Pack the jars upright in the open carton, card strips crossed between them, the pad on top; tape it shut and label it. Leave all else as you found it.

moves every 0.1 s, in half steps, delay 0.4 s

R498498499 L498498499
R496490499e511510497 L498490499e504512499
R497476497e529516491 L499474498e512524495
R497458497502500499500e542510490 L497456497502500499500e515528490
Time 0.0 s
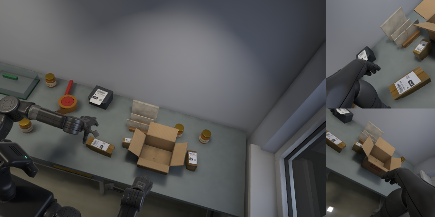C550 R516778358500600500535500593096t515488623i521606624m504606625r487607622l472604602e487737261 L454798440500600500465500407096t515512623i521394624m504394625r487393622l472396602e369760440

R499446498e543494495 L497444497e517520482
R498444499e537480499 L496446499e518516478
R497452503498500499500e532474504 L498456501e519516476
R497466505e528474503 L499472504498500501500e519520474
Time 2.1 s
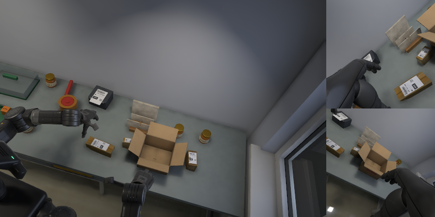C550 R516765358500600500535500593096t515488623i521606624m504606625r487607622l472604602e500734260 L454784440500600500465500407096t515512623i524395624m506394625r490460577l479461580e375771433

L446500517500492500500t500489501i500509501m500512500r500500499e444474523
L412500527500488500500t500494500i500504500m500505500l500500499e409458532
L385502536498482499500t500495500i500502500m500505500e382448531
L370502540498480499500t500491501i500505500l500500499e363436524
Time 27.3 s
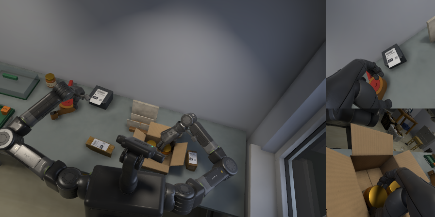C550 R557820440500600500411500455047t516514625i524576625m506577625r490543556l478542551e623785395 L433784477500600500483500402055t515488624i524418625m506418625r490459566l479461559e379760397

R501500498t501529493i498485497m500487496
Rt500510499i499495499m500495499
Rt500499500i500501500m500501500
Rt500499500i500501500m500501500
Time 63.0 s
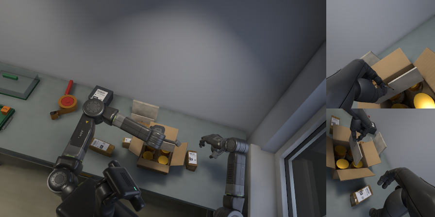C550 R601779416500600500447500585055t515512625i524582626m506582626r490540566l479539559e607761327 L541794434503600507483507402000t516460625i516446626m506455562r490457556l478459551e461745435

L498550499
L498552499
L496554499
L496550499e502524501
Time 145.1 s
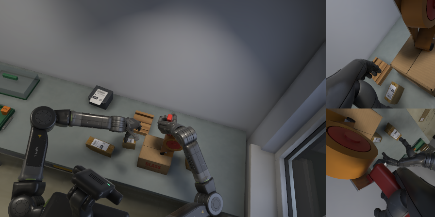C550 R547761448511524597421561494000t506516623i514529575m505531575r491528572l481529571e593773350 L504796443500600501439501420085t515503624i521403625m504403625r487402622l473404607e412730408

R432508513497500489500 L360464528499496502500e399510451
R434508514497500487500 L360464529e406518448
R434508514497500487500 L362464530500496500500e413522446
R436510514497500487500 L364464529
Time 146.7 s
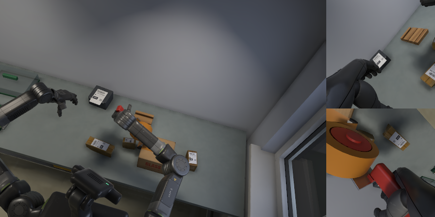C550 R497771461522527594455588485000t506516623i514529575m505531575r491527572l481529571e555761382 L424776460500600500444500417085t515503624i521403625m504403625r487402622l473404607e357738384

R461548506490498466500e425464509 Le502494501
R464546505490500468500e420474506
R468536504493500473500e425488503
R477526500493500480500
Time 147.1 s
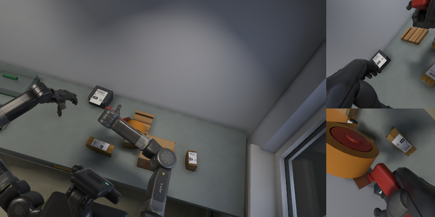C550 R487778463528525593474595482000t506516623i514529575m505531576r491527572l481529570e540758386 L424776460500600500444500417085t515503624i521403625m504403625r487402622l473404607e357738384

R490512499
R499504498497500495500
hold
R503496495
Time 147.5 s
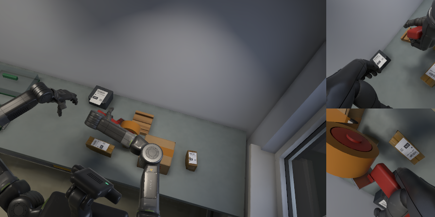C550 R479787465532524592494597477000t506516623i514529575m505531576r491527572l481529570e527754387 L424776460500600500444500417085t515503624i521403625m504403625r487402622l473404607e357737383

R503494497497500497500
hold
R501496496
hold
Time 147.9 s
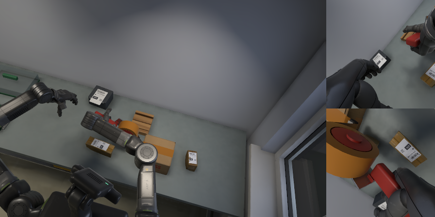C550 R478790465533523591498597476000t506516623i514529575m505531576r491527572l481529570e523754387 L424776460500600500444500417085t515503624i521403625m504403625r487402622l473404607e357737384

R503496497499500496500
R503496497 L505496495
L507496496
hold
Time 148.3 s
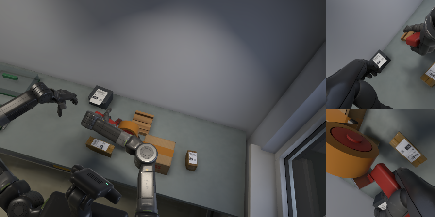C550 R478789465533523591499597476000t506516623i514529575m505531576r491527572l481529570e523754387 L424776460500600500444500417085t515503624i521403625m504403625r487402622l473404607e357737383

hold
hold
R499506496496500491500 Lt500503500i500496500m500496500r500497500l499495498
R497516495494502484500 Lt500509499i500492500m500491501r500491500l500493497
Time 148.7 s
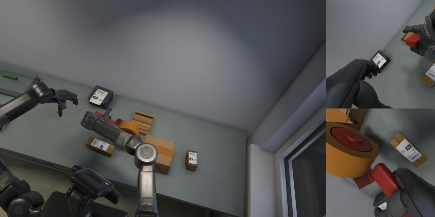C550 R478789465534523591500597476000t506516623i514529575m505531576r491527572l481529570e523754387 L425776460500600500444500417085t515503624i521403625m504403625r487402622l473404607e357737384

R502516494494502484500 Lt500514496i500486496m500486497r500486497l499487492
R510508492 Lt500516493i500484492m500483493r500486495l500485490
R521504489497500495500 Lt502515491i500486491m500484491r500487493l499484488
R523504490 Lt499510493i500489493r500491494l500491493
R519514492 Lt498506496r500493495l500495496
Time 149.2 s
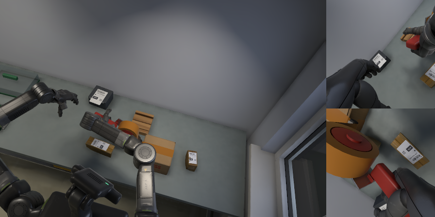C550 R477791465535522591504597475000t506516623i514529575m505531576r491527572l481529570e520755387 L425776460500600500444500417093t515507624i521399625m504400625r487399622l472401605e357737384

R510524494 Lt499502499r500496497
R505530495497500495500
R503528497
R494522498
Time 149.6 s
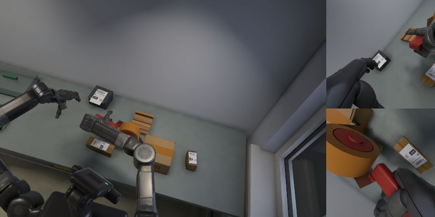C550 R480793464536522591507596474000t507516623i514529575m504531576r491527572l481528570e522756387 L425776460500600500444500417096t516525615i521382616m504381617r487383615l472383593e357737384

R484514500
R475502502e466518495
R473498501e464520495
R484496500
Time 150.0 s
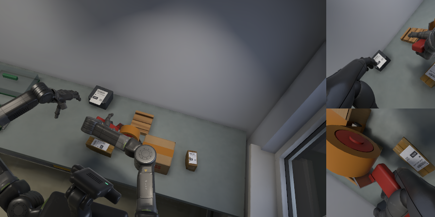C550 R480799464537522590506596474000t507516623i514529575m504531576r491527572l481528570e523759388 L425776460500600500444500417096t515527615i521379615m504379616r487379612l472383593e357737384

hold
hold
hold
hold
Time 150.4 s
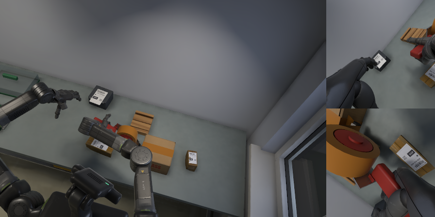C550 R476801465536522590507596473000t507516623i514529575m504531575r491527572l481528570e518762387 L425776460500600500444500417096t515527615i521379615m504379616r487379612l472383593e357737384

hold
R503498497
R505498497
hold
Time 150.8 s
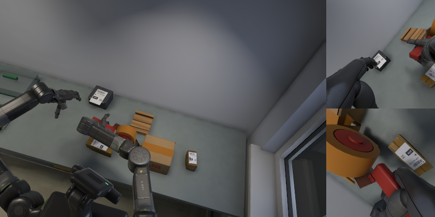C550 R475801465536522590507596473000t507516623i514529575m504531575r491527572l481528570e516763387 L425776460500600500444500417096t515527615i521379615m504379616r487379612l472383593e358737384

hold
hold
R496466499501502504500
R489436501505504514500
R484404504509504527500
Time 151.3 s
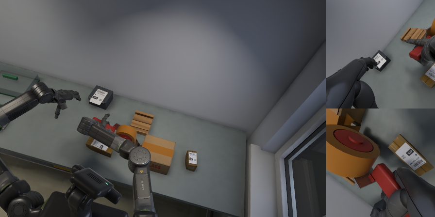C550 R476801465536522590507596474000t507516623i514529575m504531575r491527572l481528570e517763387 L425776460500600500444500417096t515527615i521379615m504379616r487379612l472383593e357737384

R487392501509504537500e528438497
R511384497508502539500e557416494
R536384489509500537500e579430492
R555390486507500535500
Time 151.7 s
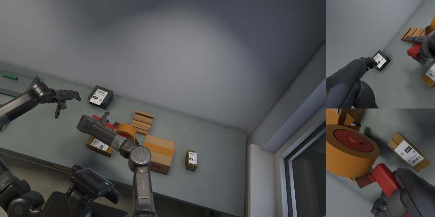C550 R475796465536522591503597476000t507516623i514529575m504531575r491527572l481528570e517760387 L425776460500600500444500417096t515527615i521379615m504379616r487379612l472383593e357737384

R560390483507500537500
R567404480506500539500
R576412479508500541500
R589426478509500544500
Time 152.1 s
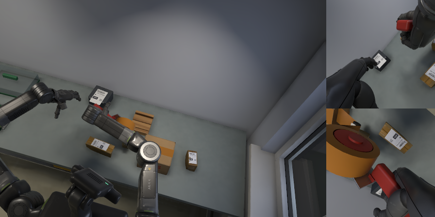C550 R475775465532525592476596483000t507516623i514529575m504531575r491527572l481528570e528747387 L425776460500600499444500417096t515527615i521379615m504379616r487379612l472383593e357738384

R600436474511500546500
R608448473512500549500
R613458472512500551500
R615468470513502553500
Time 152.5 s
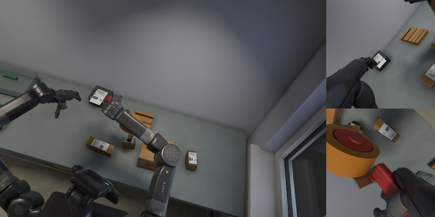C550 R488755462524527593450586488000t507516623i514529575m504531575r491527572l481528570e547744383 L425776460500600500444500417096t515527615i521379615m504379616r487379612l472383593e357737384

R613476470511500554500e599566423 L501496496
R607486470507500553500e582564422 L511494488500506500500
R595496475501502550500e561556433 L525488477500516500500
R562506485485504542500e531534461 L550480459502532499500
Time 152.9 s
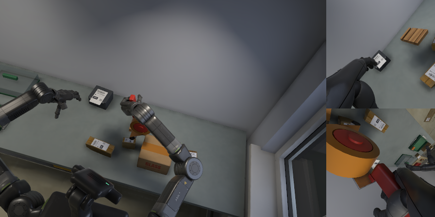C550 R509745458515525596424565495000t507516623i514529575m504531575r491527572l481528570e570752374 L425776460500600500444500417096t515527615i521379615m504379616r487379612l472383593e357737384

R530516497468504535500e506510491 L569474442501546498500
R488522507450502526500 L585466429501558496500
R461536515437500521500 L588466424501562496500
R444546510429500517500 L593464421501564496500
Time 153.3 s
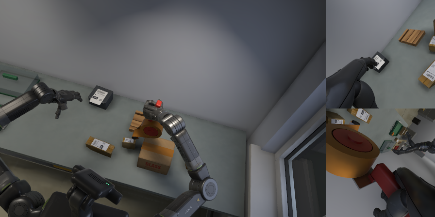C550 R530742452506523597406533498000t507515623i514529575m504531575r491527572l481528570e587765359 L427775458500600500441500420096t515527615i521379615m504379616r487379612l472383593e357737384

R442556501426500516500 L593464421499564498500e541482532
R440564491428500514500 L596462420499564498500e549478534
R441572482428500516500 L598460418499564496500e558480538
R440580470430500515500 L598464418499564496500e567486542
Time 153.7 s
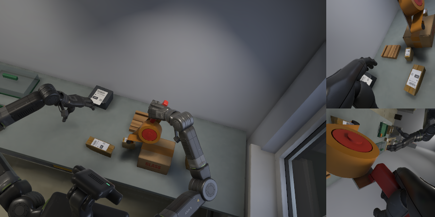C550 R530749453501551586401512494000t507515623i514529575m504531575r491527572l481528570e584764362 L443769445502600501416502446096t515527615i521379615m504379616r487379612l472383593e360736386

R440578461434500516500 L597464422499564496500e578484543
R440576453438500515500 L594464423501564496500
R442574445441500513500 L593464423501562496500
R448568445446498511500 L582468431501554498500
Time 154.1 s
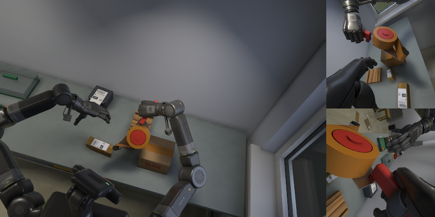C550 R518764451493585552400498491000t507515623i514529575m504531575r491527572l481528570e573761372 L462762430503600499401503488096t515527615i521379615m504379616r487379612l472383593e370732393

R453562450452498510500 L570474440499546498500
R464544464464500509500 L549482457499532498500e559490513
R476526475476500506500 L530488473501520498500e540490506
R489508487487500503500 L513492489
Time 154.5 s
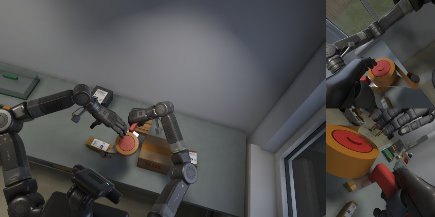C550 R505780442484598512401485495000t507515623i514529575m504531576r491527572l481528570e565768377 L481756415505600498405506531096t515527615i521379615m504379616r487379612l472383593e386729401

hold
L499498498500500500500
R501494498498500501500
hold
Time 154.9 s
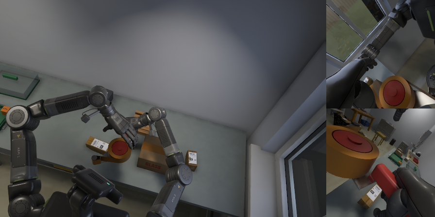C550 R498791433479597488402479499000t507515623i514529575m504531576r491527572l481528570e562775377 L492752406506600496416507554096t515527615i521379615m504379616r487379612l472383593e399727405

hold
hold
R499496498498500501500 L499498498
hold
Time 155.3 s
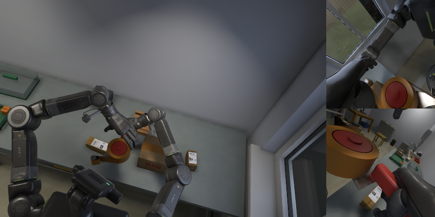C550 R497791433478597486402478499000t507515623i514529575m504531576r491527572l481528570e562775377 L492751406506600497417507555096t515527615i521379615m504379616r487379612l472383593e400727405

hold
L499498498
hold
hold
L499514498
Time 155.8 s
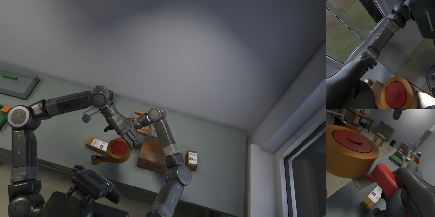C550 R497791433478596486403478499000t507515623i514529575m504531576r491527572l481528570e561776377 L492751406506600497417507555096t515527615i521379615m504379616r487379612l472383593e400727405

L499530496
L501550496501498498500
L501558498501496498500
L501560498e486528507
L499554496e489518503
Re500494500 L499550496e493520504
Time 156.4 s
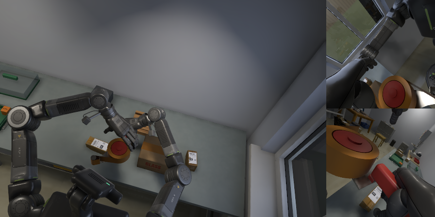C550 R497791433478596486403478499000t507515623i514529575m504531576r491527572l481528570e561776377 L492755405506600497417507555096t515527615i521379615m504379616r487379612l472383593e399729405

L501548498502500501500
L501540498
R501496498 L501530498
L499514498
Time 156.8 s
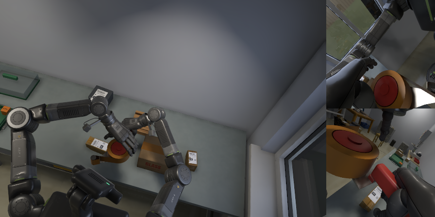C550 R497791433478596486403478499000t507515623i514529575m504531576r491527572l481528570e561776377 L492767405506600497416507553096t515527615i521379615m504379616r487379612l472383593e397734407

hold
hold
hold
Lt485499500i501506505m500509506r500509506l498508507
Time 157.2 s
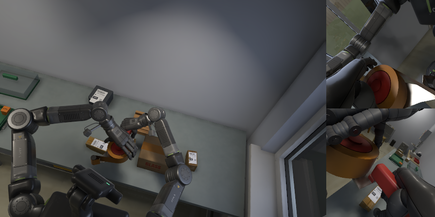C550 R497791433478596486403478499000t507515623i514529575m504531576r491527572l481528570e562775377 L492775405506600497416507553096t515527615i521379615m504379616r487379612l472383593e396738408

L501498498t484488505i501516507m499514505r499517506l498510508
Lt486478507i502517506m499515504r498517506l497513510
Lt495475506i501517505m499515503r498517504l495515509
Lt501465507i499507504m500512503r499517503l496515507
Lt499464507i499516504m499512504r500516502l499515506
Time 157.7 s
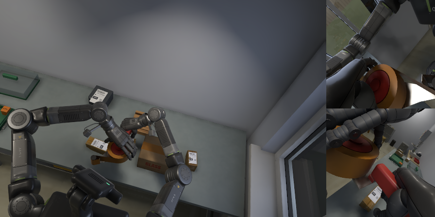C550 R497791433478596486403478499000t507515623i514529575m504531576r491527572l481528570e562775377 L492775405506600497416507553096t508526615i521382617m504383619r487383615l471387596e395738408

Lt498467506i500517504m499513503r501517501l502514504
Lt498469505i501520504l504514503
Lt499464506i501516503l503511502
Lm500512501r501515501l505514501
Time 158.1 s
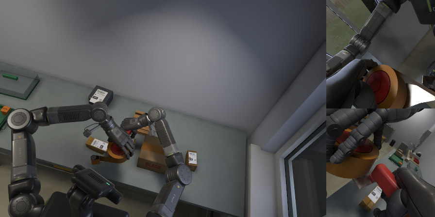C550 R497791433478596486403477499000t507515623i514529576m504531576r491527572l481528570e562775377 L492775405506600497415507553096t501512620i522390621m503394623r485401620l466406607e395738408

Li500513503l505514501
Ll506514501
Ll506514500
R501496496500500500500t499502500i499499496m501500499r500500498l502500499
Rt500499500i501500500m499500500r500499500l500499500
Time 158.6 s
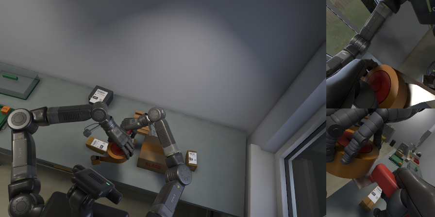C550 R497791433478597486403478499000t507515623i514529576m504531576r491527572l481528570e562775377 L492775405506600497416507554096t500517619i523394621m503395624r485402621l468417610e396738408

Rm499501500r500501500l500500501
Rt500498500i501501500m499501500r500502500l500501501
R501498498t499499500i501501500m500502500r499502501l499501500
Rt499498500i502502504m500503504r499503504l499502502
Rt504489501i508522534m501519529r498520531l496524531
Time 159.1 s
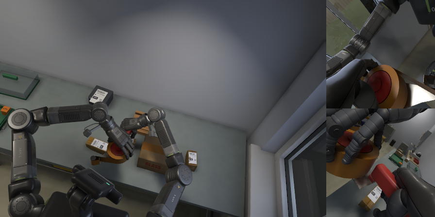C550 R497791433478597487402478499001t507514623i514529577m504531576r491526573l480528570e562775377 L492776405506600497416507554096t501517619i523394621m504395624r485403621l468418610e396738408

Rt505483502i508557546m501551544r497552544l496542539
Rt506478500i506561539m500554540r497560540l493558530
Rt505484499i501548516m499548520r499548518l495546508
Rt503492498i497527500m500528505r500528504l498534494
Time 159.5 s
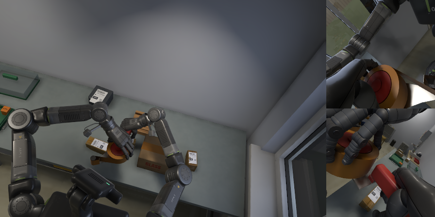C550 R497791433478597487402478499006t507511623i516531581m503534580r490529576l478529572e562775377 L492776405506600497416507554096t502517619i523394621m504395624r485403621l468419610e396738408

Rt501498499i498511498m500516500r500518500l500519493
Rt500508502i498500499m500496500r500498499l500501500
Rt500510502i499491500m500495500r500498499
Rt500510501i500495500m500495500r500491499l500495502
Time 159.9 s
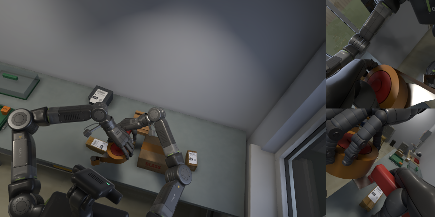C550 R497791433478597486403478499089t514489623i523595627m504592625r487590622l472588609e562775377 L492776405506600497416507554096t502517620i523394621m504395624r484403621l468419610e396738408

Ri500496500m500496500l501497501
Rt500504500i500497500
Rt500501500i499500500m500500499
Rt500512501i500494501m500498500
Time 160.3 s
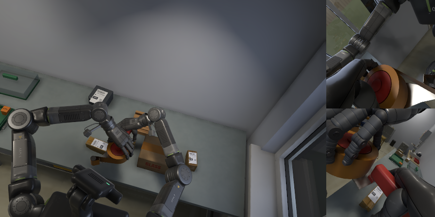C550 R497791433478597486403478499084t515495625i521595626m504595626r488595622l472595607e562775377 L492776405506600497416507554096t502517620i523394621m504395624r484403621l468419610e396738408

Rt500503500i500499500m500499500
Rt500508500i500497500m500497500
Rt501516499i500492499m500494499
Rt500501500i500501500m500499500
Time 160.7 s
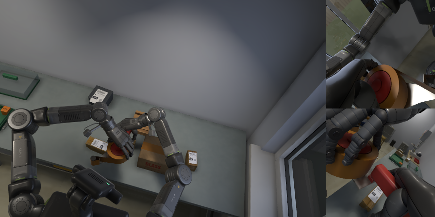C550 R497791433478597486403478499078t515500624i521593626m504592625r487591621l473593608e562775377 L492776405506600497416507554096t502517620i523394621m504395624r484403621l468419610e396738408

Rt500493499m500502500
Rt499488500i500505500
Rm500502500
hold
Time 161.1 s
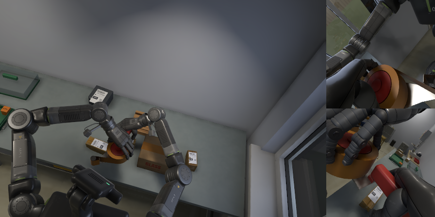C550 R497791433478597486403478499058t516514625i521586626m504588625r487591621l473593608e562775377 L492776405506600497416507554096t502517620i523394621m504395624r484403621l468419610e396738408

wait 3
R499498498
hold
hold
R501496498
R504482499
R508462502
R513434505
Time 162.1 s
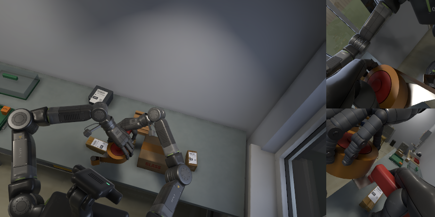C550 R497791433478597486403478499073t515503625i521590626m504591625r487591621l473593608e562775377 L492776405506600497416507554096t502517620i523394621m504395624r484403621l468419610e396738408

R518418509
R528418505501508498500
R537434499499520496500e528460489 L496496499
R557462486498542493500 L486498505500496500500
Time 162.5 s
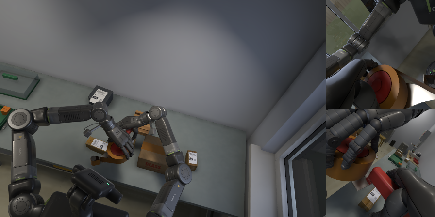C550 R498787433478597486403478499073t515503625i521590626m504591625r487591621l473593608e562773378 L492776405506600497416507553096t502517620i523394621m503395624r484403621l468419610e396738408

R571490473496560491500 L467502514500492500500
R579508465497572489500 L440506532500484500500e441512482
R584512462497576487500m500494500 L411510547500478500500
R582512464497576487500 L397510556501474498500e406516463
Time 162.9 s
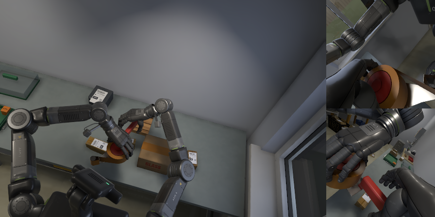C550 R504772435479597488402480508073t515503625i521590626m504591625r487591621l473593608e563765378 L492776406506600497416507553096t502517620i523394621m503395624r484403621l468419610e395738408

R578512464495574486500 L390514556501474498500t496464505e411520460
R577510466495574486500 L392512558500474500500e419520456
R579512467495574486500 L394512557500474500500t495464505e429520456
R581510467497574487500 L398512556500474500500l507511500e439518457
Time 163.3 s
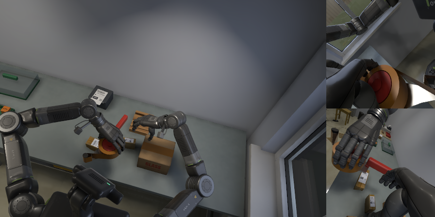C550 R521774429482598496417487554073t515503625i521591626m504591625r487591621l473593608e583766364 L479778413507600497410507543096t502516620i523394621m504395624r484403621l467419610e385741405

R581510467497574487500 L397512556500474500500e443518456
R574510470497570489500 L395514555500476500500e452518461
R565510474496562491500 L394512557502476501500e457516460
R546506481496544493500 L397512556500474500500e467516469
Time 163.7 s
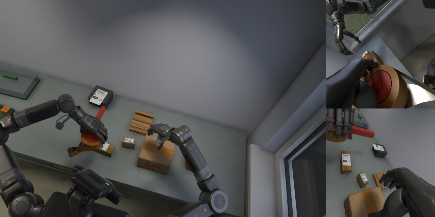C550 R537777423491600500453495588073t515503625i521591626m504591625r487591621l473593608e595764348 L457781425508600498404508526096t502515620i523394622m504395624r484403621l467419610e368745396

R530502487497528495500 L398510556500474500500e471512470
R513502491499514496500 L397514556500474500500
R505498495 L396512558502474501500
L395512555500474500500
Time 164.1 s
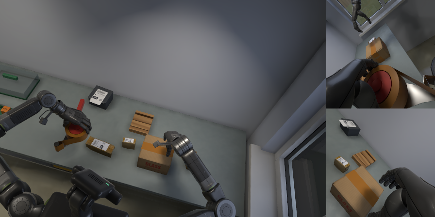C550 R551779417498600501497499600073t515503625i521591626m504591625r487591621l473593608e601761337 L436785436509600500401509509096t502516620i523394622m504395624r484403621l468419610e357749387

L397510554500476500500
L401510553500476500500e497500497
L413510548501478502500
L437504535501484502500
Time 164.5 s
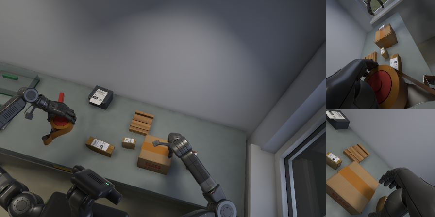C550 R554779416501600500506500600073t515503625i521591626m504591625r487591621l473593608e601761336 L416788448509600501401509491096t502516620i523394622m504395624r484403621l468419610e352752382

L461502521501490502500
L483498508
hold
hold
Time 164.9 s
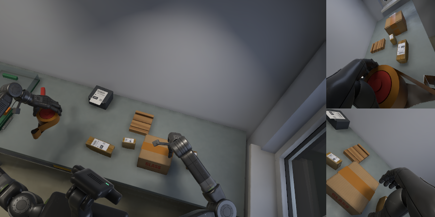C550 R554779416501600500506500600073t515503625i521591626m504591625r487591621l473593608e601760336 L396791458509600502404510475096t502516620i523394622m504395624r484403621l468419610e351753380

hold
hold
L502492499
L502490499
L504490499
